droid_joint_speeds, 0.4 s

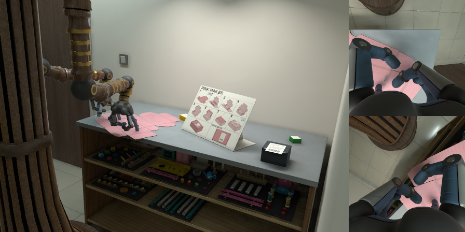R joints 8 -3 -20 93 4 -101 25, 437 -128 849, -21 5 -98, 95 -21 -22, 85, tips 0 35 122, 34 0 132, 0 139 161, -34 0 132. L joints 4 15 -22 71 0 -97 -28, 583 166 849, -16 16 -97, -70 68 22, 87, tips 0 -34 122, 34 0 132, -1 -142 159, -34 0 132. Torso joints 642. Base. Camera -819 -1174 1447, 84 46 -29, 49 -87 4

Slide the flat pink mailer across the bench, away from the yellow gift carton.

[-0.01, -0.08, 0.02, 0.09, -0.15, -0.05, -0.42, 0.63, 0.000, 0.000, 0.000, 0.000, 0.000, 0.000, 0.000, 0.000, 0.000, 0.000, 0.000, 0.000, 0.07, -0.35, 0.07, 0.44, -0.08, -0.16, 0.26, 0.61, 0.000, 0.000, 0.000, 0.000, 0.000, 0.000, 0.011, -0.003, -0.002, 0.000, 0.000, 0.000, 0.000, 0.003, -0.001, -0.002]
